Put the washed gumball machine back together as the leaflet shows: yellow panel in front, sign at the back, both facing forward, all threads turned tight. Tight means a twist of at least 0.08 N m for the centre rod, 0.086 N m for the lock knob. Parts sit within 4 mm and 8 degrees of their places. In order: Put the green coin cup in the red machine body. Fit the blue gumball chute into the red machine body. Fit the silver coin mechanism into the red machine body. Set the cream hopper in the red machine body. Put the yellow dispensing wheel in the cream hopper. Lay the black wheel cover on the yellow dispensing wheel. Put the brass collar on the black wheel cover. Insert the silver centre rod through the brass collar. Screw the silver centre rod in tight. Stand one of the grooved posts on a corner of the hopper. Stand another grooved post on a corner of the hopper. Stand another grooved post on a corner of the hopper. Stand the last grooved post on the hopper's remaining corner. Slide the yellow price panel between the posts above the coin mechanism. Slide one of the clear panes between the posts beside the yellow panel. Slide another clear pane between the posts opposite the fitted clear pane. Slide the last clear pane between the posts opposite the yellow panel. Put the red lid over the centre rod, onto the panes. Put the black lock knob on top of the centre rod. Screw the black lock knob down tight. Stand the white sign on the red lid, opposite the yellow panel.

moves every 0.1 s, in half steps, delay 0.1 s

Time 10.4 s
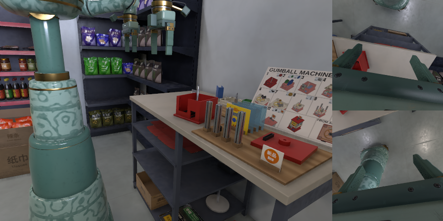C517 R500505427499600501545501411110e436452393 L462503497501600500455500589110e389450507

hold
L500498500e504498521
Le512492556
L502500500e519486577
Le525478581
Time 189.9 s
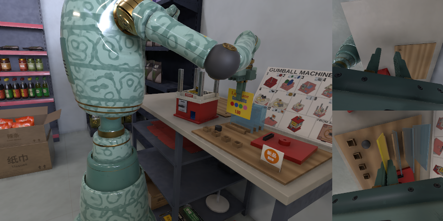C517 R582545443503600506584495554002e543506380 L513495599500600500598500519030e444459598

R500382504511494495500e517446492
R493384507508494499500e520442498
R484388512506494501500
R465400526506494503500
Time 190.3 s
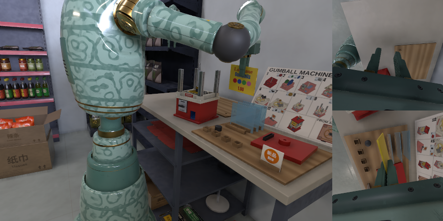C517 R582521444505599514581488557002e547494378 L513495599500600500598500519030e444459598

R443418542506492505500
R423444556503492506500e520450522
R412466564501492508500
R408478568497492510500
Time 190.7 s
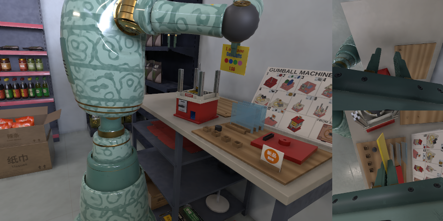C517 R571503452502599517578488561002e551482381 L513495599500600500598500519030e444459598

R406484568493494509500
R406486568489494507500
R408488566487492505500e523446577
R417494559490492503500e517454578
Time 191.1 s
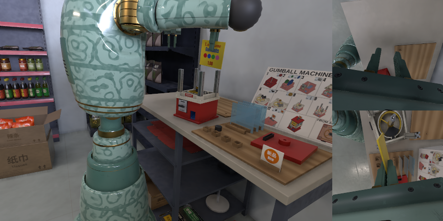C517 R551499466497599512576495565002e557474393 L513495599500600500598500519030e444459598

R428502550492494501500e512470574
R450512534e508496553
R471518521498498500500
R487514509
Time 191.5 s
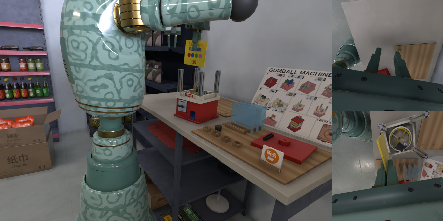C517 R537500477496600505573500569002e559467408 L513495599500600500598500519030e444459598

hold
R498500500
R498500500
hold
hold
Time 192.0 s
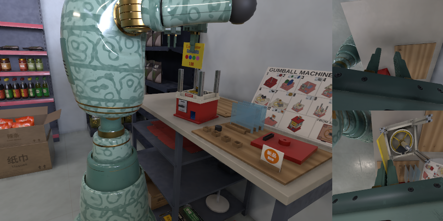C517 R535502478496600504573500569002e560469410 L513495599500600500598500519030e444459598

R498502500
R498506500
R498510500
R500510502
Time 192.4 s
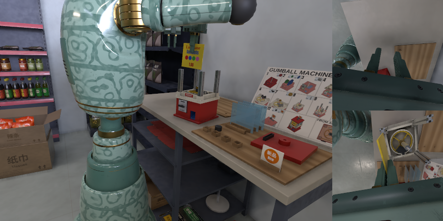C517 R535503478496600504573500569002e560469410 L513495599500600500598500519030e444459598

R500510500
R500508500
R500504498
R500504498498498500500
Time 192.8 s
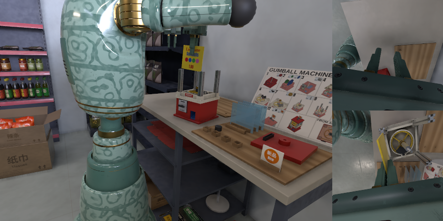C517 R535505478496600504572500569002e560471410 L513495599500600500598500519030e444459598

R500504498496498498500
R498506500496500496500
R496508502496500496500
R496510504496500496500
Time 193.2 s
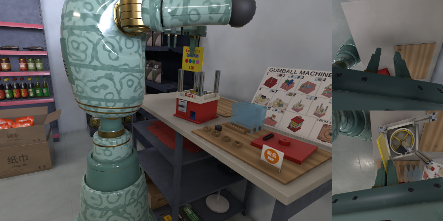C517 R535506478498600502572500569002e560471411 L513495599500600500598500519030e444459598

R498508504
R498506502498500498500
hold
hold
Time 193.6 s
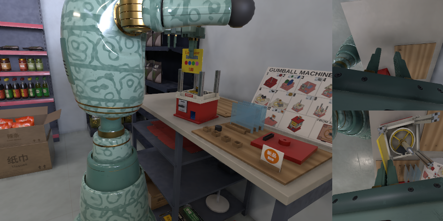C517 R534508479500600500572500569002e560471413 L513495599500600500598500519030e444459598

R498518498
R498540498500502500500
R500562500
R500576500e494572497
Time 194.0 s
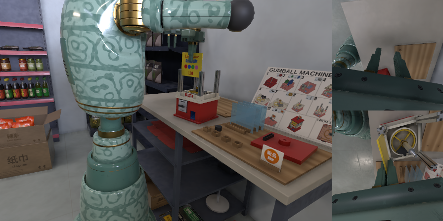C517 R534514479500600500573500569002e560474412 L513495599500600500598500519030e444459598

R500578500
R498570498
R498554498
R500534500
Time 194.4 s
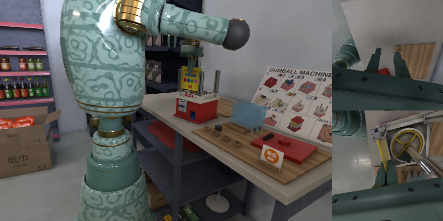C517 R534530478500600500573500569002e559488411 L513495599500600500598500519030e444459598

R500516500
hold
hold
hold
R498502500500500500514
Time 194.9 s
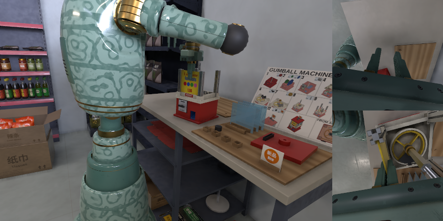C517 R534533479500600500573500569002e558492411 L513495599500600500598500519030e444459598

hold
hold
hold
R500486498
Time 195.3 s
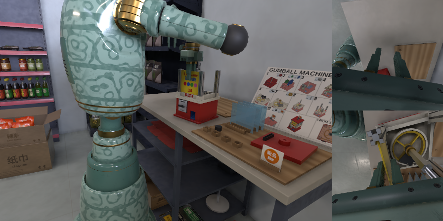C517 R534533479500600500573500569016e558492411 L513495599500600500598500519030e444459598

R500466498
R502442500
R506422501502502502500e510442503
R529430497504504502500e506458487
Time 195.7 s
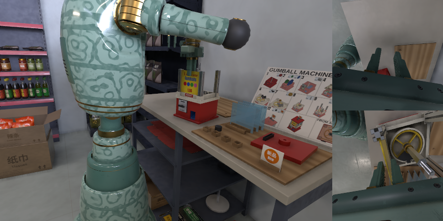C517 R535527479500600500573500569016e559486411 L513495599500600500598500519030e444459598

R567466492506508501500e498492466
R594506485506508501500e491526457
R601534479506508501500
R598550473504508498500
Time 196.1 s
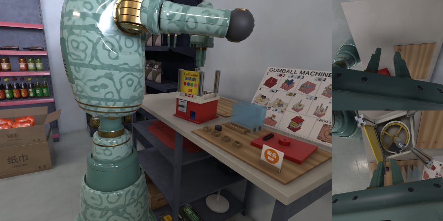C517 R547518477499600504576498565016e559483406 L513495599500600500598500519030e444459598

R593558464500510496500
R588560456498510496500
R585558445496508496500
R580558437494508497500e480538467
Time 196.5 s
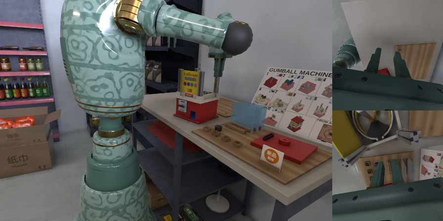C517 R567530471499600505580497560016e555493398 L513495599500600500598500519030e444459598

R573558430494508499500
R563554429494508499500
R552546434496508500500
R541538444496506500500
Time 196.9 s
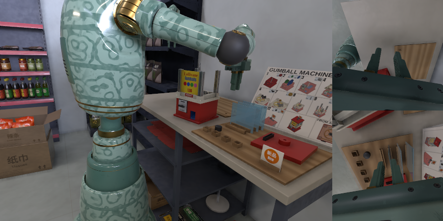C517 R582542457499600502583500556016e551499391 L513495599500600500598500519030e444459598

R529528459498504498500
R517516476
R507506489
hold
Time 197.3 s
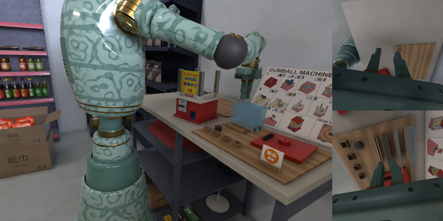C517 R589548448500600501585500553016e549501387 L513495599500600500598500519030e444459598

hold
R498514502498502500504
R498530502
R500544502
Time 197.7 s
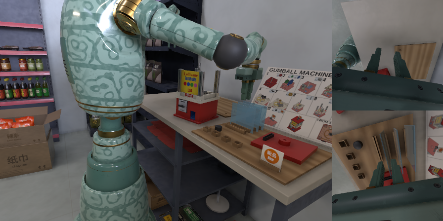C517 R589549448500600500585500552020e549502387 L513495599500600500598500519030e444459598

R500550500
R498548500500500500500
R498542500
R500532500
